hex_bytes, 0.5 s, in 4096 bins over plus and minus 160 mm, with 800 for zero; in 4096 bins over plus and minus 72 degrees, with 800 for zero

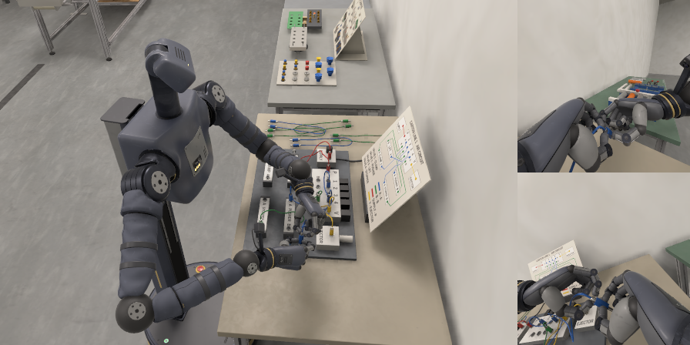R 88 1048 869, 33 44 83, 93 -2 -36, 2, tips 17 34 106, 19 57 108, 7 45 63, -10 43 56, -22 42 51. L 90 1036 873, -32 71 -63, -65 32 69, 1, tips 17 -35 106, 18 -59 108, 7 -43 74, -9 -40 66, -22 -39 60. Base. Camera 1250, -3 66 75, 100 4 0

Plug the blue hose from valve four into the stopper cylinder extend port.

800800800800800800FFF800800800800800800800800800800800800800800800805802817800800800FFF8097CD7EB8108427E68018007D88008017D980C8007D9800800800
